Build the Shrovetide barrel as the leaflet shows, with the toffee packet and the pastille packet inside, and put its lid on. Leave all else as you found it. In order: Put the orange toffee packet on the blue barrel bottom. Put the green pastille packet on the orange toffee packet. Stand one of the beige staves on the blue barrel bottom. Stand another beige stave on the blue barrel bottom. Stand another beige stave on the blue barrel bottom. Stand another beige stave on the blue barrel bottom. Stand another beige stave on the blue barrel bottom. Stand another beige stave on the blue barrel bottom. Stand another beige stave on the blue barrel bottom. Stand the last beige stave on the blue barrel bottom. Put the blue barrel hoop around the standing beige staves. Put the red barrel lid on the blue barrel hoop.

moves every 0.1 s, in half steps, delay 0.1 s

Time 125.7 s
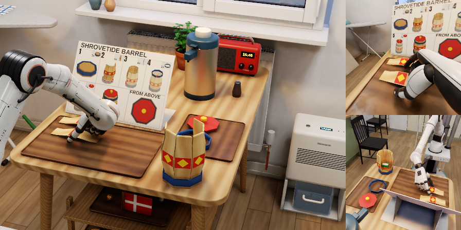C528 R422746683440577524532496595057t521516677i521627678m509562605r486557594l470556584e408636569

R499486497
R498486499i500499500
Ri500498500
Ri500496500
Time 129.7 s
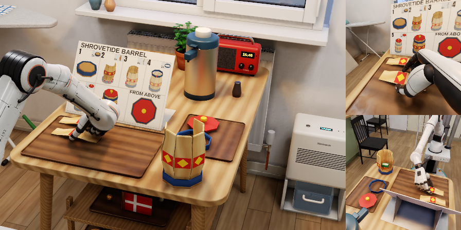C528 R422747683440577523533497594030t522531676i521603678m509561597r486557587l470557578e408636569

Rm500500496r499501496l500501497
R498494499m500500496r499501496l500501497
R501474498m500501496r499501496l500501497
R508450495498500499500
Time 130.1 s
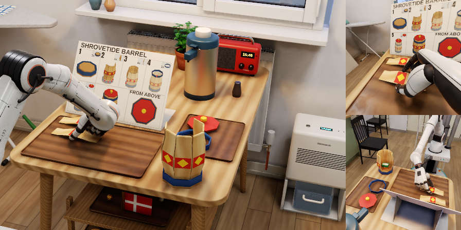C528 R422746683440576523533497594030t522531676i521603678m509562592r486558582l469558575e408636568

R527432486492502490500
R549428476485502482500m500502499r500502499l500501499
R566432468482504475500
R574440463478506470500
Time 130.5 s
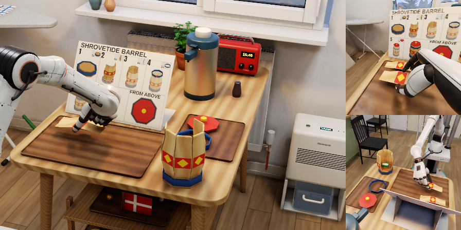C528 R430733679447583519535501594031t522531676i521603678m509564589r486560580l469560573e404629560

R577448462475508468500
R580454460473508463500
R581464458473510460500
R582466456470512456500
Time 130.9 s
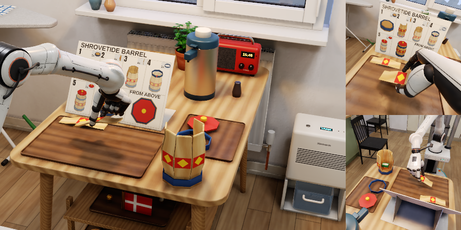C528 R448723670470595506542508590032t522531676i521603678m509564589r486560580l469560572e400625555

R582470456470512456500
R581472458471512455500
R580476460471512452500
R579478459469512451500
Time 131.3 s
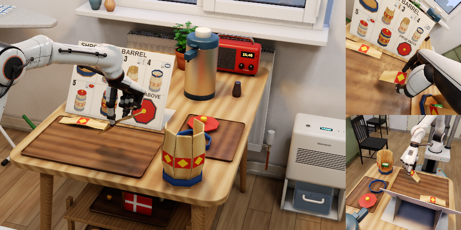C528 R468718660499599488554510583032t522531676i521603678m509564589r486560580l469560572e398624554

R578482460469512451500
R574486463468512453500
R571494463466514452500
R570498465465514449500
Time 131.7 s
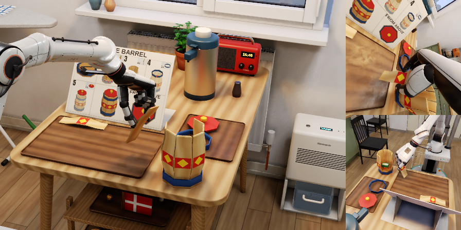C528 R486714650528590466565508575032t522531676i521603678m509564589r486560580l469560572e398627559

R565502467468512453500
R557504471472510457500
R548510471480506467500
R535516470488502481500
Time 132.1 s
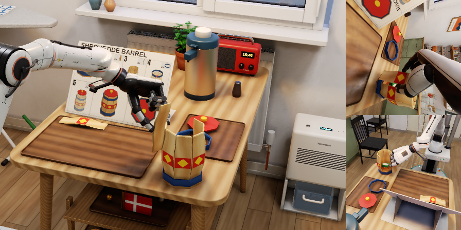C528 R501714642549568446573501568032t522531676i521603678m509564589r486560580l469560572e400631566

R519512476
R508506491
hold
hold
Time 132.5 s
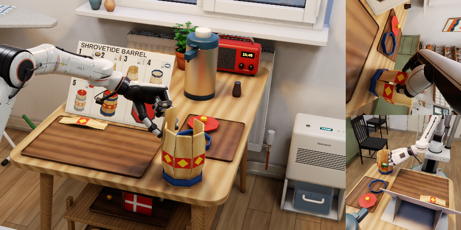C528 R505716639552564444574499568032t522531676i521603678m509564589r486560580l469560572e401632566

hold
R499500497498500499500
R501504494496498495500
R502506492
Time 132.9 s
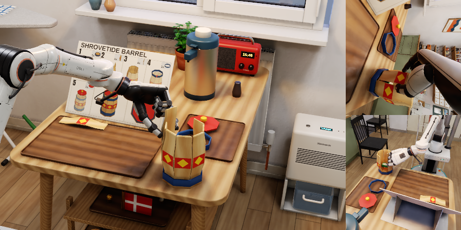C528 R505716639553563443574499568032t522531676i521603678m509564589r486560580l469560572e401632567

R503506490
R505502491
R504504493
R502506497
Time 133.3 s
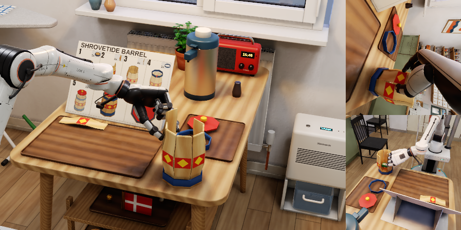C528 R506717637554561443573499568032t522531676i521603678m509564589r486560580l469560572e402632566

R499506497
R499504497
R499504497
R499504497
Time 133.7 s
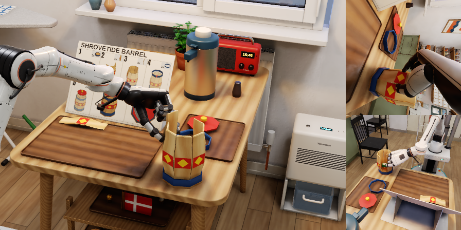C528 R506719637554561443573499568032t522531676i521603678m509564589r486560580l469560572e402632567

R499504497
R500504500
R500504500
R498504499
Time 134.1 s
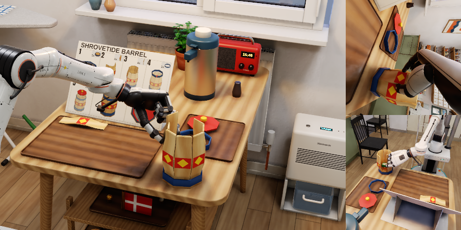C528 R506720637554561443573499568032t522531676i521603678m509564589r486560580l469560572e402633567

R499502497
R499504497
R499504497
R498506499
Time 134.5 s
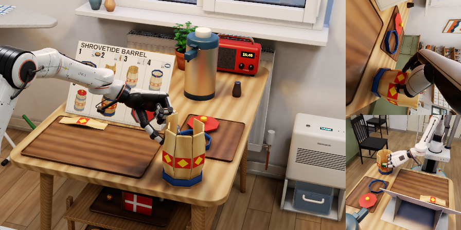C528 R506722637554561443573499568032t522531676i521603678m509564589r486560580l469560572e402633567

R498506499
R498508499
R501506498
R501504498
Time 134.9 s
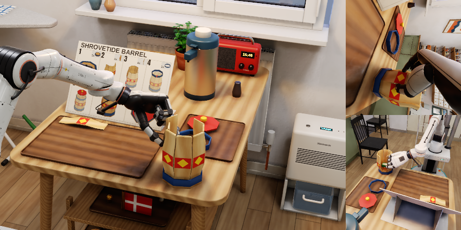C528 R506723637554562443573499568032t522531676i521603678m509564589r486560580l469560572e403634568

hold
R498498499
hold
Rt500511498i502489498
R499500497t500505499i501495499
R499504497t500499500i500501500
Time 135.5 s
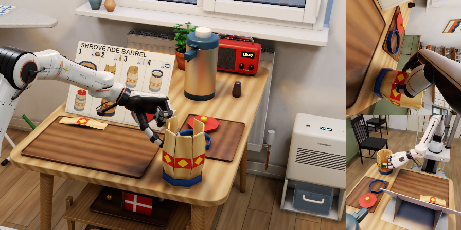C528 R506724637554561443573499568032t522531676i521603678m509564589r486560580l469560572e403634568

R498504499
R497502501t500498500i500502500
R485494514t500498500i500502500
R471488529501500503500t500498500
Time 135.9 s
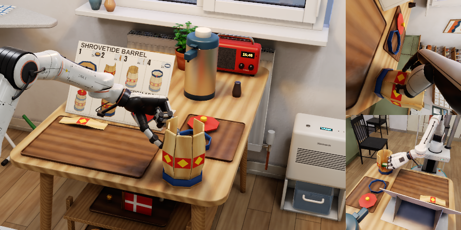C528 R506725637554561443573499568035t522529676i521606678m509564589r486560580l469560572e403634569

R448486536505496515500t500497500m500499505r500499502l501498503
R427490533511494532500m500498510r500499505l500498504
R414492530515490542500m500497511r500496507l501497508
R409496531518488548500m500499510r500498508l500499504
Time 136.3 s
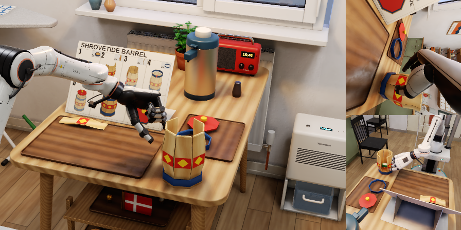C528 R493724645546572448570507571037t521526676i521607678m509562596r486559583l469558576e398631566

R408500529519486549500r500500506
R408500529522486548500m500501504r500500506l500500502
R409500527525486548500r500500503
R409502527526486546500r500500503
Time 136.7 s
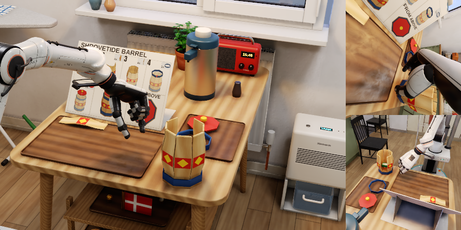C528 R472725652524589462557518580037t522526676i521607678m509562604r486557592l469557580e396626559

R410504525525488543500r500500502l501500502
R407506526525490543500l501500502
R407508526525490543500
R410508525526490542500l500499502
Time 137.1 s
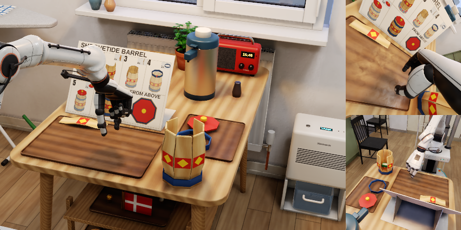C528 R450727659498598479543520588038t522526676i521607678m509562605r486557594l470557583e394624555

R410508525526492542500
R411510523526492539500
R411514523527494537500l501500501
R410514525527496537500
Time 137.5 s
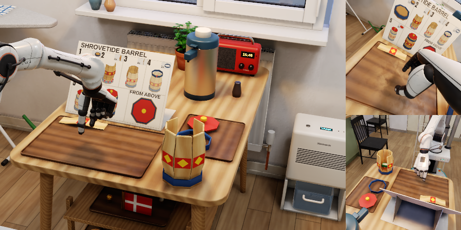C528 R429730666473596495531514594038t522526676i521607678m509562605r486557594l469556584e394623554

R408516524525496536500
R409518522524498533500
R415520521521500531500
R423520519518502527500
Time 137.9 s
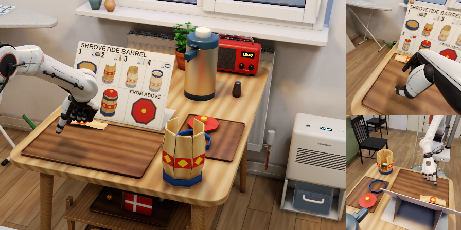C528 R408733673451587509526505597038t522526676i521607678m509562605r486557594l470556585e394624556

R438518514517502522500
R450518509513502517500
R471512506507502511500
hold
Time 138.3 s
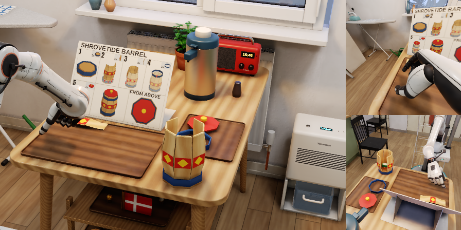C528 R394737677439578517526499597038t522526676i521607678m509562605r486557594l470556585e394626560

hold
hold
hold
R499498497 B506497500
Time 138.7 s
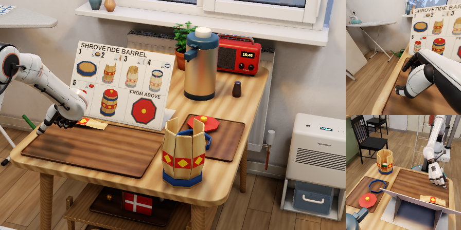C528 R394737677438577518526498596038t522526676i521607678m509562605r486557594l470556585e394626560

B517491500
B530484500
B541478500
B549475500
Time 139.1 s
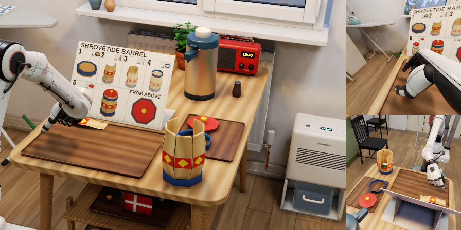C528 R401737684439577519527498596038t522526676i521607678m509562605r486557594l470556585e403626569

B550474500
B549474500
B543477500
B533483500
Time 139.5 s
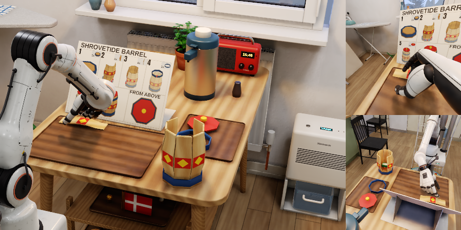C528 R418737701438577518526499596038t522526676i521607678m509562605r486557594l470556585e420626586

B521489500
hold
hold
hold
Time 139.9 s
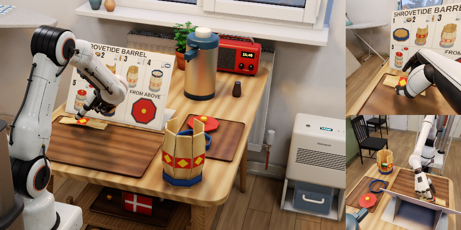C528 R424737707438577518526499597038t522526676i521607678m509562605r486557594l470556585e424626590

hold
hold
hold
hold
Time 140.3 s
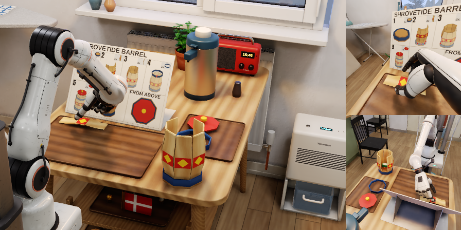C528 R424737707438577518526499596038t522526676i521607678m509562605r486557594l470556585e424626590

R507520497503502499500
R511540497
R509540496503502499500
R504522498
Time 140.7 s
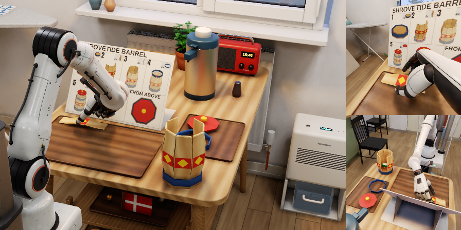C528 R425743707439577520527497596038t522526676i521607678m509562605r486557594l470556585e426628593

R499510497
R498506496
R498502492
R497500486
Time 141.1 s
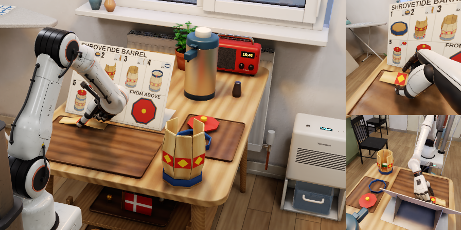C528 R425745706439577520528497596038t522526676i521607678m509562605r486557594l470556585e426629594

R496498484
R496498484
R497498486
R497500486
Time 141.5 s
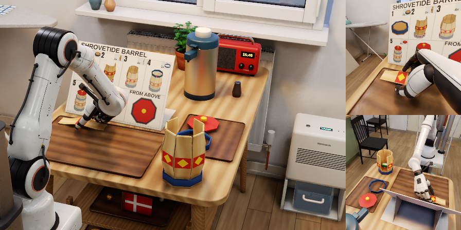C528 R424745703439577520528496596038t522526676i521607678m509562605r486557594l470556585e425627592

R499500495
R502502501
R501506503
R500510500
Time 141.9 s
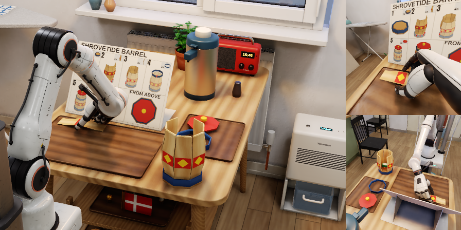C528 R424746703439577520528497596038t522526676i521607678m509562605r486557594l470556585e426628592

hold
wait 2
Rt499505500i500496500
hold
hold
